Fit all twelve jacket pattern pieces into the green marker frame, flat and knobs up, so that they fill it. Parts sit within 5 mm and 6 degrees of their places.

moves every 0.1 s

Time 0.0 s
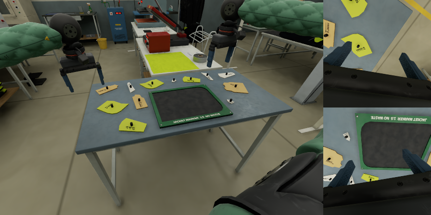C539 R563566413500600500413500451110e657522329 L417578379500600500413500451110e335542284

R500498498 L500499498
B502497498
B505489492
L500498500 B511479484
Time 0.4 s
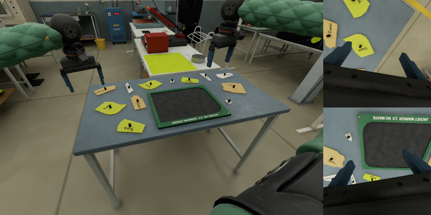C539 R563565413500600500413500451110e657522330 L418578379500600500413500451110e335542284

B516469477
B520460471
B522454468
B523452466
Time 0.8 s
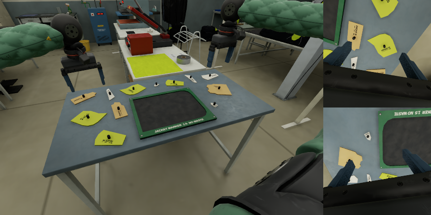C539 R563567413500600499413500451110e655522328 L418578379500600500413500451110e333542281

B522454466
B520458468
R498495494 B518463473
B514472479
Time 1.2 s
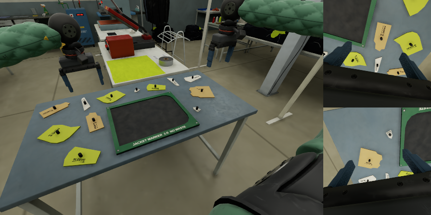C539 R562566412500600500413500451110e655522328 L417577378500600500413500451110e333542281

B509483487
hold
hold
hold
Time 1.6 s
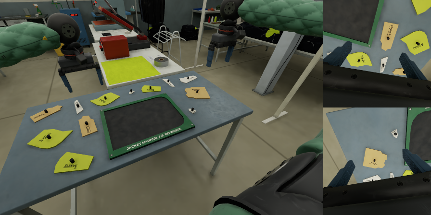C539 R562565412500600500413500451110e657521329 L416577378500600500413500451110e334542283

L501499499
hold
hold
hold
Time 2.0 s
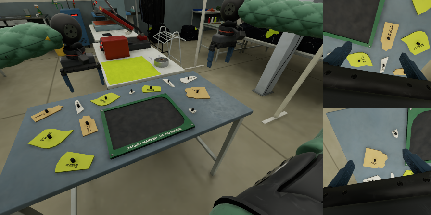C539 R563566413500600500413500451110e657522329 L417578379500600500413500451110e335542285

hold
hold
hold
R503505496500498500460 L495501500500500500460
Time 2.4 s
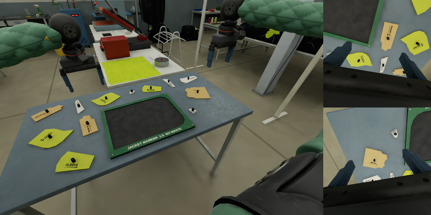C539 R563566413500600500413500451110e657522329 L417578379500600500413500451110e335542284

R506512494500496500460 L489504502500500500460
R509519491500495500460e506525500 L482507503500500500460
R510522489500494500460e506513495 L478509504500500500460
R509528487500492500466e505495490 L473511505500500500460
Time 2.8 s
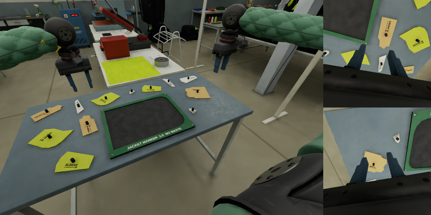C539 R565575410500600499417499444032e660530327 L410581381500600500413500451040e333544282

R508540483501488500500e504483486 L463516507
R502552479501485500500e503499493 L452521509
R487555478500484500500e501529509 L448523511
R473548481500484500500e497553524 L451521512
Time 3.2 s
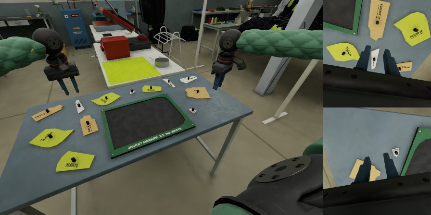C539 R564595403500600500430500428030e663526323 L391589386500600500413500451030e329548277

R466536486500486500500e492568532 L458520511
R464522489500489500500 L465516508
R464516489500490500500e484592533 L468513506
R461513489500489500500e476600534 L466513506
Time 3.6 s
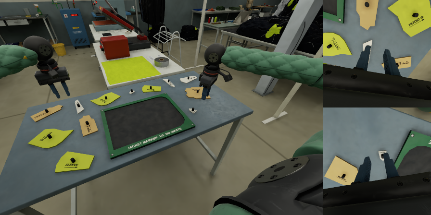C539 R549606398500600500443500418030e659552333 L376597389500600500413500451030e326552273

R458511489501489500500 L465515506
R456510490500489500500 L464516507
R451509491500488500500 L460517509
R443509490500486500500 L454519511
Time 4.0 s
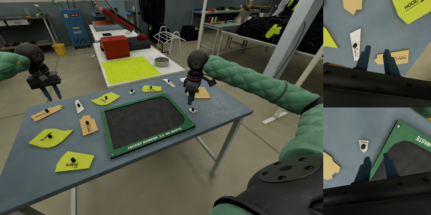C539 R530610395500600500458500409030e645584346 L361604393500600499413500451030e325555271

R438508489500484500500 L451521511
R435507488500483500500 L449523511
R434506488500483500500 L453523510
R434504489501484500500 L461523509
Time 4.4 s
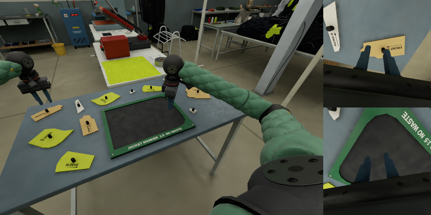C539 R504614390500600499480499402030e620604361 L341614398500600499413500451030e326559271

R434503489501484500500e432522530 L472524506
R433503489500483500500e434513529 L482526503
R433502489500483500500e436505528 L491520500
R434502489500483501500e435504524 L496509499
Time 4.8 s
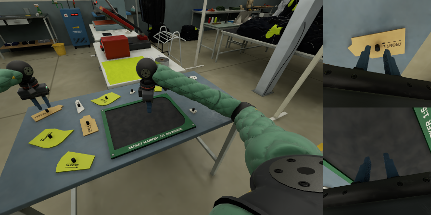C539 R477616386501600500504500400030e595610372 L335624399500600499413500451030e327563272

R434500489500484501500e435502521
R435500489500484501500e442486523
R436500490501484501500e448468526
R436499491501484501500e450458526
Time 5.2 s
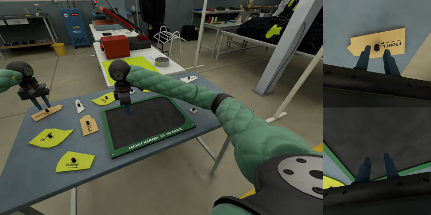C539 R450616382500600500527500404030e571604382 L335624399500600500413500451030e328564272

R437499490500484500500e448452524
R434499490500484501500e446442523
R434499490500484501500e443448517
R434501491500483501500e437472507
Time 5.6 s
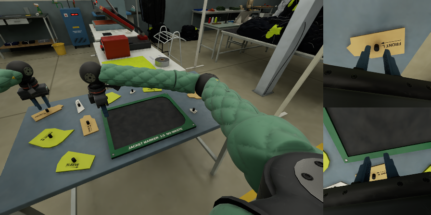C539 R424617379501600500548500413030e550583391 L335624399500600500413500451030e328563272

R439505491499484501500e438494499
R448510492499487501500
R462512494500490501500
R477512496500494501500
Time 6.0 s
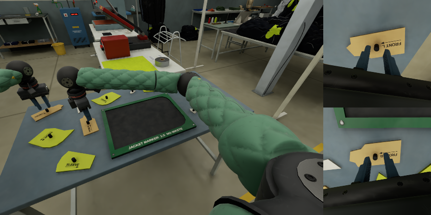C539 R404621376501600500563499423030e530581390 L335624399500600500413500451030e328563272

R487509498500497501500
R496504499
hold
hold
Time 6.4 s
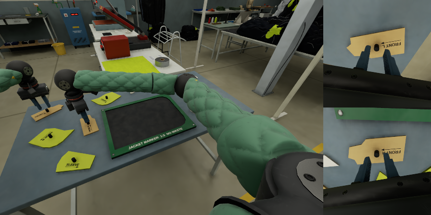C539 R402623376500600500564500423030e526582390 L335624399500600500413500451030e328563272

R501499500
hold
hold
R502498499 L503497500
R503497499 L503496499
